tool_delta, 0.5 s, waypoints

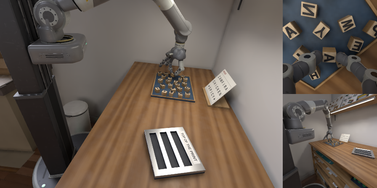R 246 423 989, -3 100 5, -53 -5 85, 22, tips 0 -25 176, 30 114 165, 0 21 178, -30 114 165. Base. Camera 484, 3 53 85, 100 -5 0

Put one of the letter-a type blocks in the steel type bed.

R543453464499498527486t500503499i500497502m500495499r500497502 B500500500
